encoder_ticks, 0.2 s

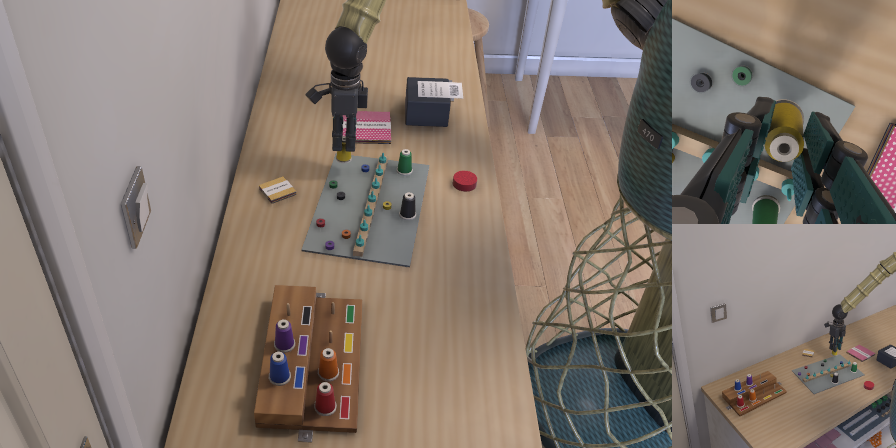R joints 139 45 5 114 -69 -39 54, 622 -450 104, 1 -1 -100, -36 -93 0, 26. Torso joints 694. Base. Camera 1066 863 1080, -23 -71 -67, -95 31 0
3634,2562,2099,3348,1267,1600,2667,26,694,0,0,2048

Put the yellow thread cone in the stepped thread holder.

3617,2517,2147,3351,1294,1592,2702,22,695,0,0,2048
